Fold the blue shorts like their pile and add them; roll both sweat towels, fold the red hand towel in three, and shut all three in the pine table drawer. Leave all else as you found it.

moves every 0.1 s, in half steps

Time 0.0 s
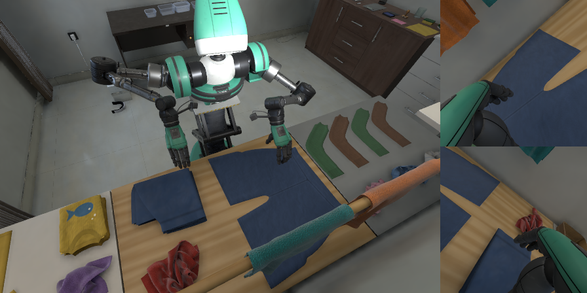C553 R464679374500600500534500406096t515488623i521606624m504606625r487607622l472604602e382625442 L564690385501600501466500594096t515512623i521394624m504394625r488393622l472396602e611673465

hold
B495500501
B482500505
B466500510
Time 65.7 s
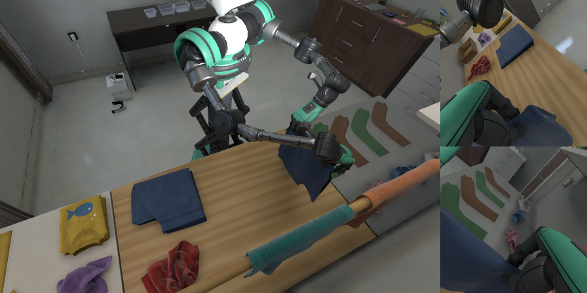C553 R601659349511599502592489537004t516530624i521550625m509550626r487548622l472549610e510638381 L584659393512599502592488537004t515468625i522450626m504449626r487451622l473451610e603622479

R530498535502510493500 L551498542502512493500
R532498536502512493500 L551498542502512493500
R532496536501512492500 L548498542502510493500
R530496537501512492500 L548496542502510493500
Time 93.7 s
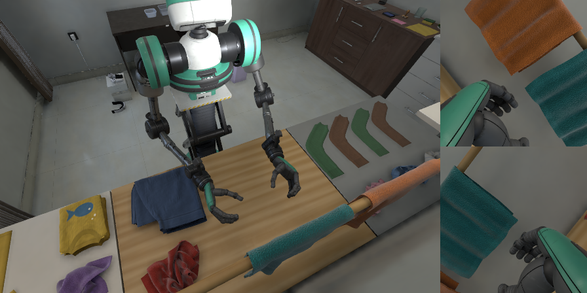C553 R516673313595500470470500405050t515514625i521579625m504579625r487580621l472581610e427687418 L558673332455500411411500545050t515486624i521421626m504421626r487420622l472418609e563683469

Re496540488 Le535526494
Re495542486 Le534528492
Re497542485 Le534528492
Re498542484 Le531528492
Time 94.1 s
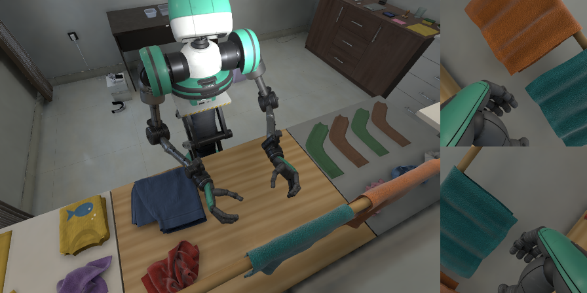C553 R516673313595500470470500405050t515514625i521579625m504579625r487580621l472581610e426696415 L558673331455500411411500545050t515486624i521421626m504421626r487420622l472418609e570689467

Re498542484 Le530528490
Re500542483 L498498501e529528489
Re500542483 Le526528488
Re500540480 Le525530487
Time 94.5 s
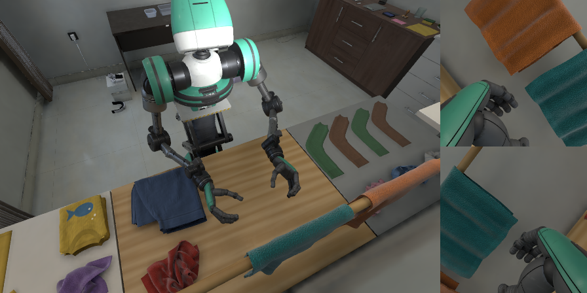C553 R516673313595500470470500405050t515514625i521579625m504579625r487580621l472581610e426705411 L558673332455500411411500545050t515486624i521421626m504421626r487420622l472418609e576695465

Re500540480 Le525530487
R498500501e501538482 Le522528486
Re503534483 L500498500e521524487
R500500500e504528485 L500500500e526512488
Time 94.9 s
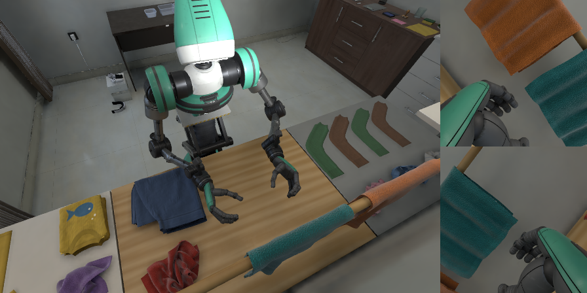C553 R516673313595500470470500405050t515514625i521579625m504579625r487580621l472581610e427713407 L558673332455500411411500545050t515486624i521421626m504421626r487420622l472418609e581700462

Re502522486 Le533498491
R500500500e502518489 L500500500e534490492
Re501512494 Le525488494
R500502500
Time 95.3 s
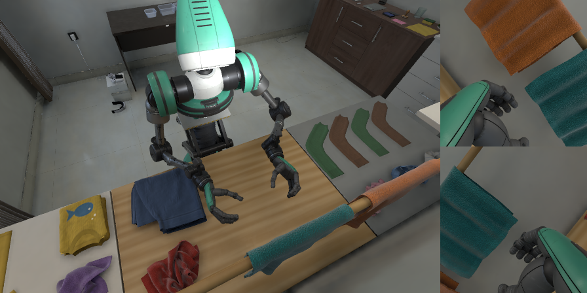C553 R516673313595500470470500405050t515514625i521579625m504579625r487580621l472581610e427717405 L558673331455500411411500545050t515486624i521421626m504421626r487420622l472418609e587699460

hold
hold
hold
R500502500
hold
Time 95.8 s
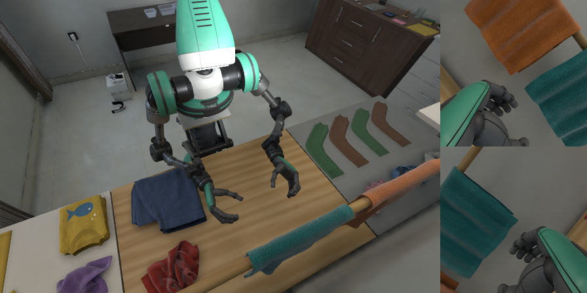C553 R516673313595500470470500405050t515514625i521579625m504579625r487580621l472581610e427717405 L558673331455500411411500545050t515486624i521421626m504421626r487420622l472418609e587699460

R499502496t500505500i500495500m500495500r500495500l500497500 L501504494t500495500i500505500m500505500r500505500l500505500
R500506483t500509499i500497500m500498500l500495500 L501506484t501491499i500504499m500503499
R501512467t500503500i500499500r500499500l500500499 L505510469t500498500i500502500m500502500r500501500l500501500
R503516453t500503500i500499500m500499500r500499500l500498500 L510516456t500496500i500503500m500502500r500501500l500501500
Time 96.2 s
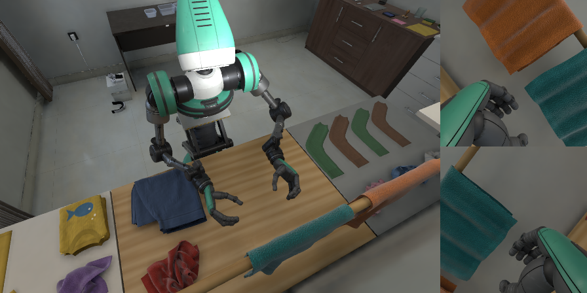C553 R516674310595500470470500405041t515520624i521576625m504577625r487576621l472578609e427716403 L559674328455500411411500545040t515480624i521425625m504424625r487424622l472423609e586699457

R506518444t501510498i500493499m500496499r500499500l500499500 L512518446t501489498i499507499m500504499r500501500
R506516441t500501500i500499500m500499500 L511514444t500499500i500501500m500501500
R506512441t500497500i500499500m500499500 L511510444t500503500m500501500
R507510442 L511508444t499507501m500499501
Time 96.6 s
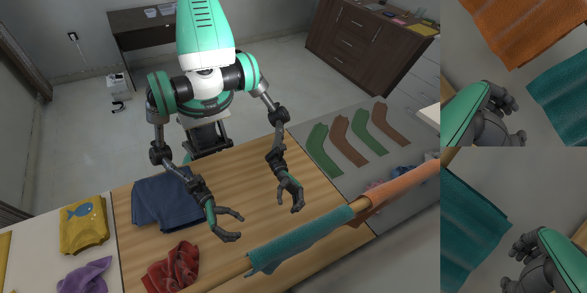C553 R517678297596500471471500404037t515523624i521574625m504575625r487575621l472577609e429712395 L561677316455500411411500545036t515477624i521427625m504426625r487425622l472423609e582699449

R507508442 L513506443
R507506442501500502500t500499500 L513504443
R509504441 L514502445
R512502442 L514500445
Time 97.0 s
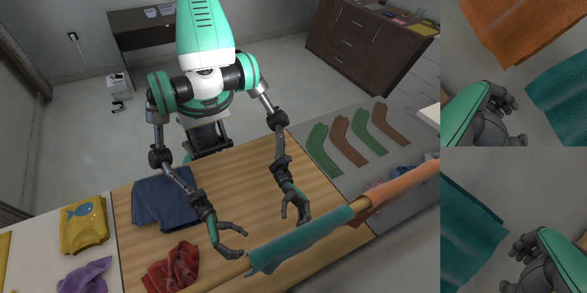C553 R519679285596500471471500404040t515519624i521574625m504575625r487575621l472577609e432706386 L564678304454500411411500546040t515481624i521426625m504425626r487425622l472423609e578696439

R512498446500500500500 L514498448
R512496452 L512494452
R510496460 L510494460
R507496472 L509494471
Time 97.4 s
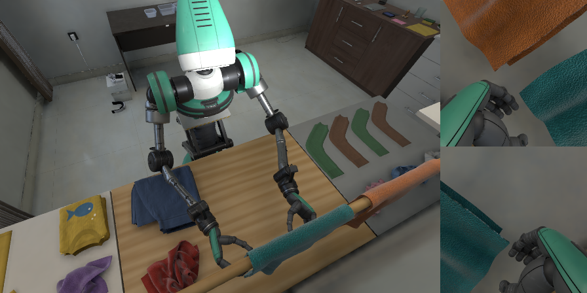C553 R521678274596500471471500404040t515519624i521574625m504575625r487575621l472577609e435699379 L567677294455500411411500545040t515481624i521426625m504425626r487425622l472423609e575692430

R505498484 L505496484
R501498492 L502496493
hold
hold
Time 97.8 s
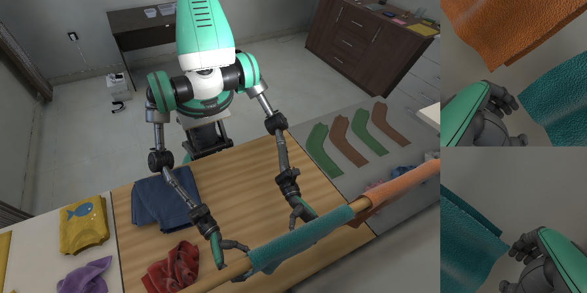C553 R522678272596500471471500404040t515519624i521574625m504575625r487575621l472577609e436697377 L568677291455500411411500545040t515481624i521426625m504425626r487425622l472423609e574690428

hold
L498504514
L494510529
L490516544
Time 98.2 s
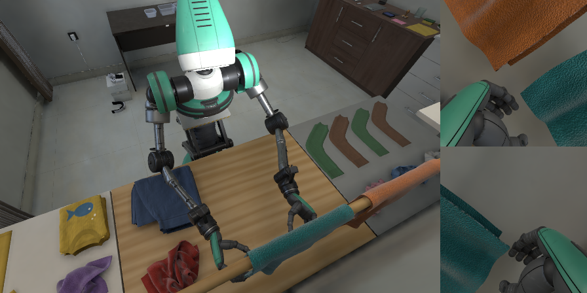C553 R522678272596500471471500404040t515519624i521574625m504575625r487575621l472577609e436697377 L567678295455500411411500545040t515481624i521426625m504425626r487425622l472423609e575692430

L488520554
L488522554
L488518548
L490512537
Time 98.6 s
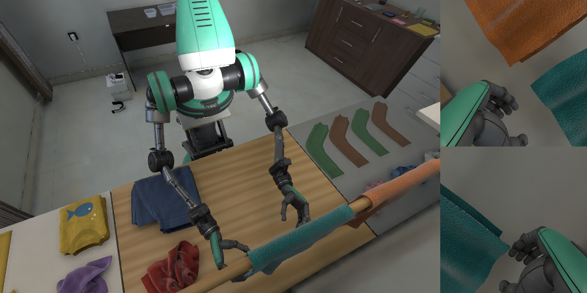C553 R522678272596500471471500404040t515519624i521574625m504575625r487575621l472577609e436697377 L564682305455500411411500545040t515481624i521426625m504425626r487425622l472423609e578698440

L493508525
L497504512
hold
hold
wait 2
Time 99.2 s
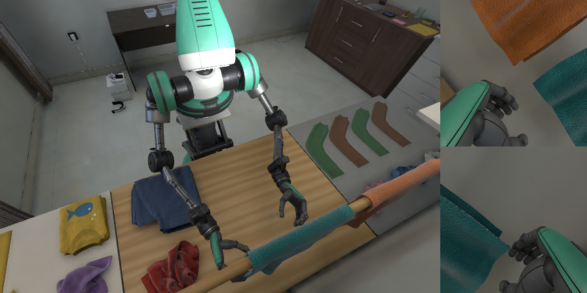C553 R522678272596500471471500404040t515519624i521574625m504575625r487575621l472577609e436697377 L564683308455500411411500545040t515481624i521426625m504425626r487425622l472423609e578699443

L500496500497500500500
L500490500496500501500
L498484501493500500500
L498478501490502500500e499504498
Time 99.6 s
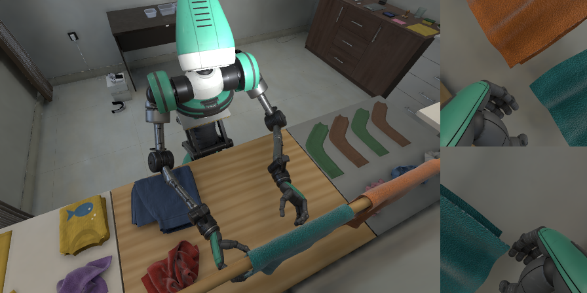C553 R522678272596500471471500404040t515519624i521574625m504575625r487575621l472577609e436697377 L563681308455497411411502545040t515481624i521426625m504425626r487425622l472423609e577700443

L497474502486502501500e499504498
L497470502483502500500e496504498
L492466503480504500500e490504497
L489464506480506500500e490504497
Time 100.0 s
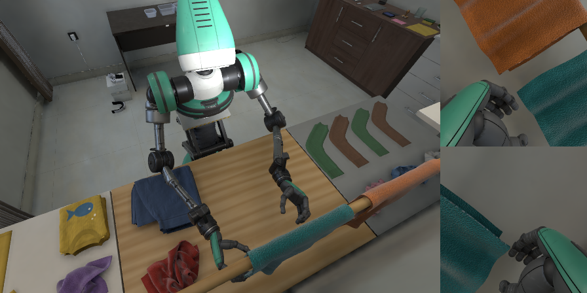C553 R522678272596500471471500404040t515519624i521574625m504575625r487575621l472577609e436698377 L562674309452485413412508547040t515481624i521426625m504425626r487425622l472423609e577701443

L485464506479506498500e490506497
L482464506480508497500e489506496
L480468507482512496500e488508497
L476470508485514496500e488508497
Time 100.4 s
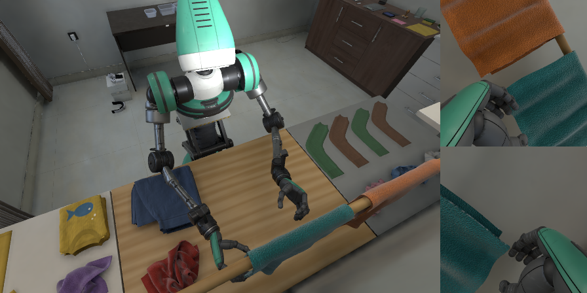C553 R522678272596500471471500404040t515519624i521574625m504575625r487575621l472577609e436698377 L558666310446475420416516552040t515481624i521426625m504425626r487425622l472423609e575702442

Re495496496 L472478509488516497500e485508496
L470482507489516496500e485506496
L470492503494516495500e485506496
L470502500500514493500e486508495
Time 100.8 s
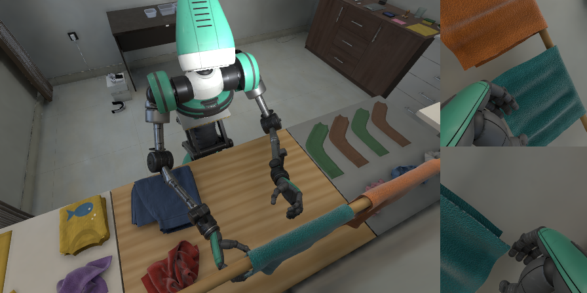C553 R522678272596500471471500404040t515519624i521574625m504575625r487575621l472577609e435697377 L551664312436473428423522560040t515481624i521426625m504425626r487425622l472423609e572703441

L476508498504512492500e488508497
L481514494508510494500e488506497
L487520492512508496500e488506494
L493526490515504497500e486506498
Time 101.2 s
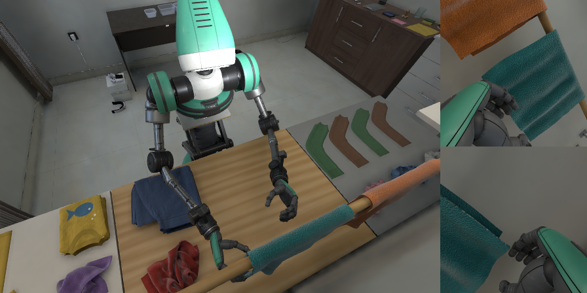C553 R522678272596500471471500404040t515519624i521574625m504575625r487575621l472577609e435697377 L547668310430480431429521567040t515481624i521426625m504425626r487425622l472423609e569705440

L501530487518500497500
L508536484520496497500e485506496
L515536484519492499500e485506496
L521532487517488500500e486506498
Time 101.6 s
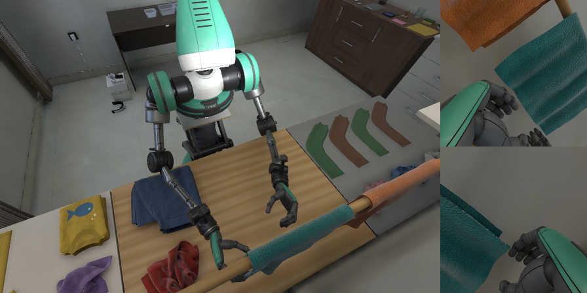C553 R522678272596500471471500404040t515519624i521574625m504575625r487575621l472577609e435697377 L550675307433491427426513566040t515481624i521426625m504425626r487425622l472423609e566706439

L526530488517486503500e486506498
L529526489515484504500e488506497
L530524490512482503500e488504497
L532520493510482503500e489504498
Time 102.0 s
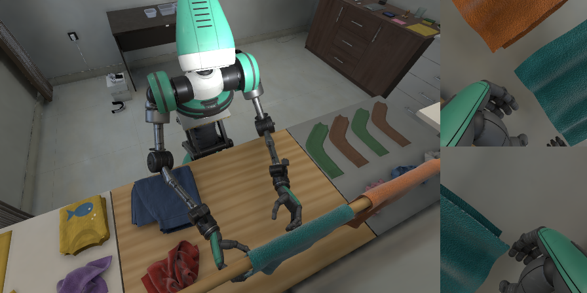C553 R522678272596500471471500404040t515519624i521574625m504575625r487575621l472577609e435697377 L556681304442497418418505558040t515481624i521426625m504425626r487425622l472423609e564707439

L532514496507484502500e490502497
L529512499507484502500e492504499
L526508498505486504500e492504499
L522506499504488502500e493502498
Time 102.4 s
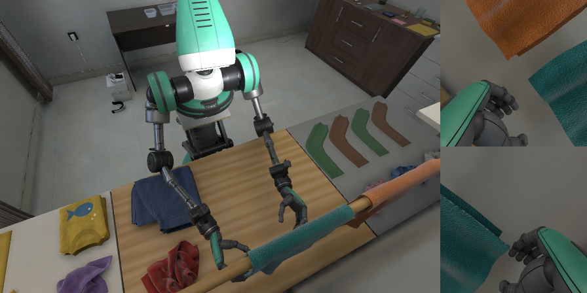C553 R522678272596500471471500404040t515519624i521574625m504575625r487575621l472577609e435697377 L563684304451499413413501549040t515481624i521426625m504425626r487425622l472423609e562707439

L517506500503490500500e494502499
L510502500501494502500e497500500
hold
L500500500
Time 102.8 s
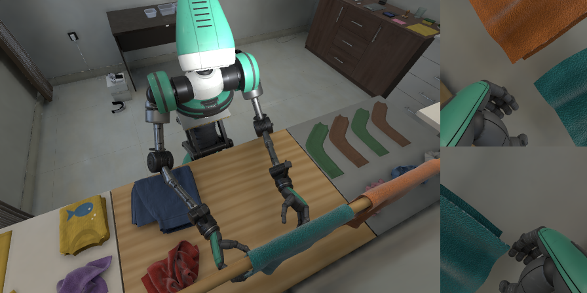C553 R522678272596500471471500404040t515519624i521574625m504575625r487575621l472577609e435697377 L565684303455500411411500545040t515481624i521426625m504425626r487425622l472423609e561707439

hold
hold
hold
L502492493
L504486482
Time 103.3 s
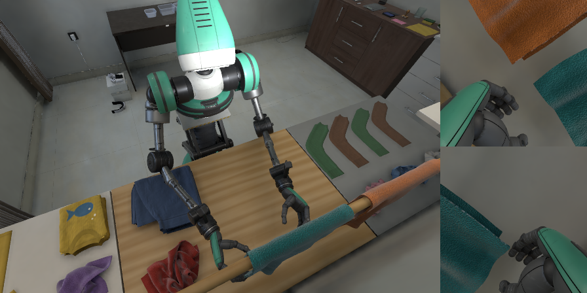C553 R522678272596500471471500404040t515519624i521574625m504575625r487575621l472577609e435697377 L565684302454500411411500546040t515481624i521426625m504425626r487425622l472423609e561707438

L506478471
L508472464
L508472464
L506476468500498500500
